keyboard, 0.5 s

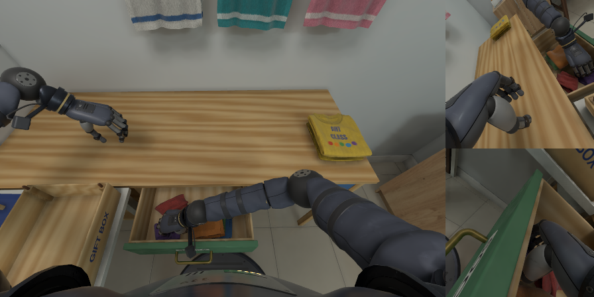R -182 749 148, -3 100 0, -100 -3 -1, 50, tips 15 14 124, 21 79 126, 4 79 125, -12 80 122, -27 81 109. L -349 450 361, 0 100 -1, -99 0 -12, 40, tips 15 -19 124, 21 -74 125, 4 -74 125, -12 -75 122, -27 -77 109. Base. Head 0 54. Camera 1403, 0 81 58, 100 0 0

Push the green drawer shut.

R> d1 r39 w2 x1 L> x1
